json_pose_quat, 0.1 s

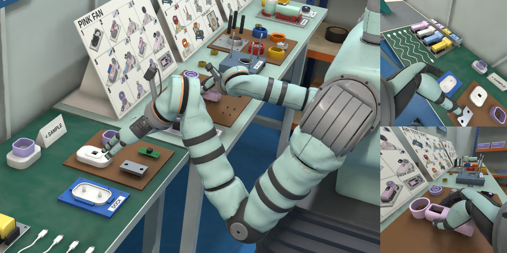R 528 -420 21, 74 2 -67, 2 -100 0, 30, tips 13 17 104, 20 60 105, 6 60 105. L 486 177 175, 51 -56 -66, -36 -83 43, 81, tips 13 10 103, 18 -89 104, 3 -90 105. Base. Camera -34 1239 897, 29 -82 -50, -92 -38 10
{"right": {"position": [0.528, -0.420, 0.021], "rotation": [0.004, -0.913, -0.012, -0.407], "gripper": 0.030, "thumb": [0.013, 0.017, 0.104], "index": [0.020, 0.060, 0.105], "middle": [0.006, 0.060, 0.105]}, "left": {"position": [0.486, 0.177, 0.175], "rotation": [0.273, 0.904, -0.102, 0.312], "gripper": 0.081, "thumb": [0.013, 0.010, 0.103], "index": [0.018, -0.089, 0.104], "middle": [0.003, -0.090, 0.105]}, "base": [0.000, 0.000, 0.000]}

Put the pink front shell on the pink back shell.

{"right": {"position": [0.528, -0.420, 0.028], "gripper": 0.016, "thumb": [0.014, 0.030, 0.101], "index": [0.019, 0.051, 0.103], "middle": [0.005, 0.053, 0.103]}}
